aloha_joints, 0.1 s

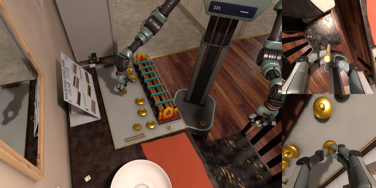R joints 16 32 60 31 -80 -6, 467 -507 854, 0 -1 -100, 99 -17 0, 4, tips 0 -10 145, 12 12 146, -12 10 146. L joints 24 3 82 3 -106 100, 543 259 967, 0 0 -100, 18 -98 0, 6, tips 0 12 145, 12 -12 146, -12 -11 146. Torso joints 875. Base. Camera 1201 -120 1800, -60 -22 -77, -34 94 0
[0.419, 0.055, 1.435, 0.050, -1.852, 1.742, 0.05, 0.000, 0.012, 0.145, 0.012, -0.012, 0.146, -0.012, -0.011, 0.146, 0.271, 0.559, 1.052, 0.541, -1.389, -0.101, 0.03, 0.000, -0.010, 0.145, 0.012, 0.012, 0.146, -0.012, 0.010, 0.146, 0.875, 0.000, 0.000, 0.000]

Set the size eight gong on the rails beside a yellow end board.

[0.419, 0.055, 1.434, 0.050, -1.852, 1.741, 0.00, 0.000, -0.001, 0.139, 0.012, -0.001, 0.141, -0.012, 0.000, 0.141, 0.270, 0.559, 1.053, 0.541, -1.389, -0.101, 0.00, 0.000, 0.001, 0.139, 0.012, 0.002, 0.142, -0.012, 0.001, 0.142, 0.875, -0.018, -0.003, -0.104]
